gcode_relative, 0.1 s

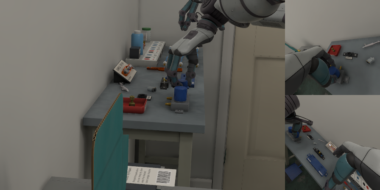R 593 -278 201, 0 0 -100, 100 0 0, 119, tips 21 -14 152, 30 130 154, 6 130 155. L 749 33 69, 0 1 -100, -87 -49 -1, 27, tips 21 -35 153, 34 -83 154, 9 -81 154. Base. Camera 1140 1418 418, -18 -95 -27, -98 18 3

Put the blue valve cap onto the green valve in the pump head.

T2 G91 G1 X1.5 Y-0.1 Z0.0 A0.0 B0.0 C-3.0 S11.9
